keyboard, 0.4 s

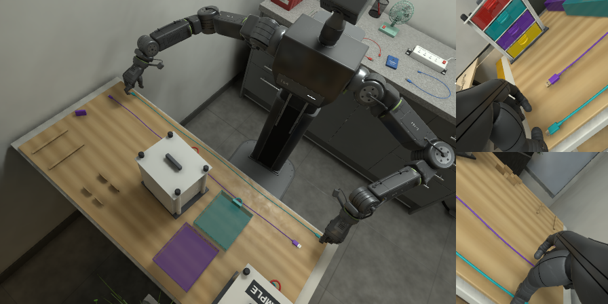R -279 943 836, -6 100 -7, -62 -9 -78, 42, tips 12 -1 102, 13 70 95, 5 37 62, -8 34 56, -18 33 51. L 482 955 247, 0 100 0, 62 0 79, 15, tips 14 -20 90, 14 -59 92, 5 -36 62, -8 -34 55, -18 -33 50. Base. Camera 1010, 12 85 51, 99 -14 0

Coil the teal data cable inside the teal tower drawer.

R> a18 f11 w21 i3 l2 x12 thumb 1 5 -6 index 2 -8 1 L> a1 f2
